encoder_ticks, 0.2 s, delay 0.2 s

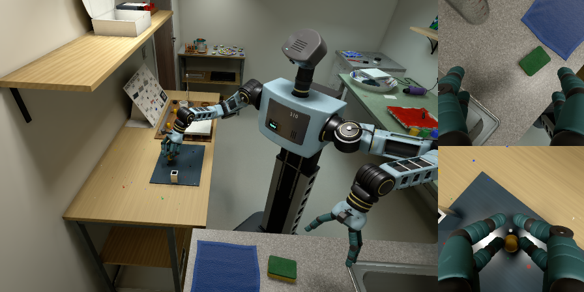R joints -20 42 23 122 -138 77 -78, 442 -423 78, 53 -5 -84, -9 -100 0, 7, tips 19 -13 130, 19 10 129, -19 18 131, -19 -17 131. L joints 59 109 -51 131 -86 67 -68, 402 390 239, 42 -4 -91, -9 -100 0, 112, tips 19 66 131, 19 -66 131, -19 -66 131, -19 66 131. Torso joints 791. Base. Camera 933 460 886, -55 -57 -60, -74 67 4
1825,2528,2306,3440,479,2922,1162,7,19,-13,130,19,10,129,-19,18,131,-19,-17,131,2716,3286,1469,3535,1070,2813,1274,112,19,66,131,19,-66,131,-19,-66,131,-19,66,131,791,0,0,2048

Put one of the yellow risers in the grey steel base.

1867,2536,2253,3391,462,2896,1166,7,19,-14,129,19,10,129,-19,10,128,-19,-10,128,2716,3287,1468,3535,1071,2812,1274,112,19,66,131,19,-66,131,-19,-66,131,-19,66,131,791,0,0,2048
